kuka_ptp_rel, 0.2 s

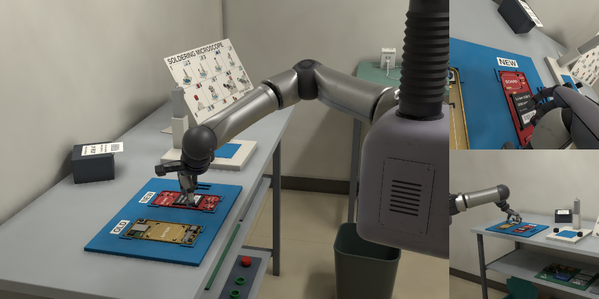R joints 101 28 67 96 63 85 -62, 553 -82 46, 2 3 -100, 71 -71 -1, 37, tips 13 5 95, 13 74 96, 5 36 62, -9 34 55. Torso joints 721. Camera -53 769 586, 47 -80 -37, -87 -49 -4

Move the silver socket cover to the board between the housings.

PTP_REL {A1 0.50, A2 1.00, A3 0.22, A4 3.89, A5 -2.15, A6 -2.47, A7 -3.97}
GRIP(37.8)
